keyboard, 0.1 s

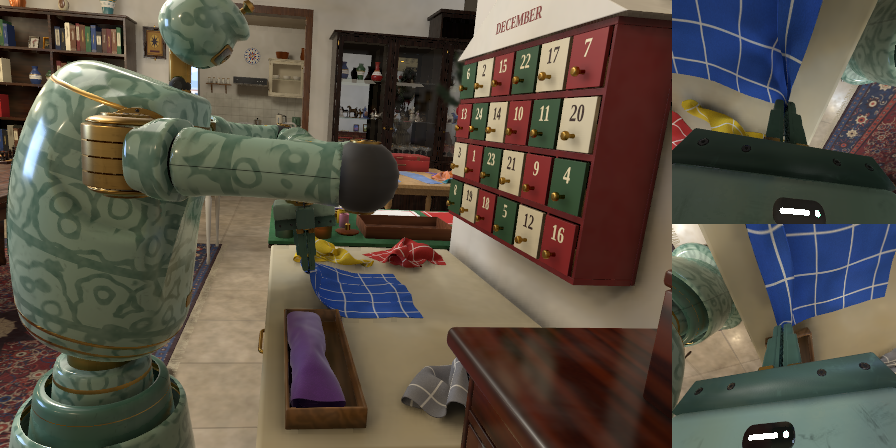R -37 272 878, 13 99 1, 98 -13 12, 2. L -63 308 1102, 12 99 0, -99 12 -10, 4. Base. Camera 1118, 1 21 98, 100 -6 0

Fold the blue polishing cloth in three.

R> a3 f2 s1 j1 x2 L> a4 f2 x1
